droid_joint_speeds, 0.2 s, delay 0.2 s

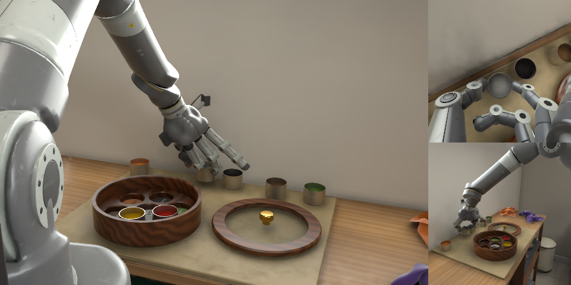R joints -9 56 -11 75 -35 37 145, 825 -73 66, 35 -36 -86, -66 -75 3, 45, tips 0 -35 177, 30 126 155, 0 34 178, -30 -25 119. Torso joints 755. Base. Camera -248 -234 498, 94 12 -33, 14 -99 3

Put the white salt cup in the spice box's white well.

[0.04, -0.64, 0.13, 0.88, -0.06, -0.51, -0.24, 0.80, 0.000, 0.000, 0.000, 0.000, 0.000, 0.000, 0.000, 0.000, 0.000, 0.000, 0.000, 0.000, 0.000, 0.000, 0.000, 0.00]
